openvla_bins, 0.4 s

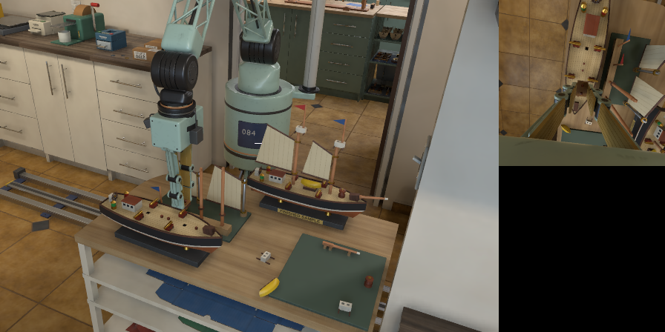R -178 79 1177, -3 88 48, 39 -43 81, 27. Base. Camera 1635, 4 -87 -49

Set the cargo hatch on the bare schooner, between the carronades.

91 142 150 126 134 130 0 128 128 128
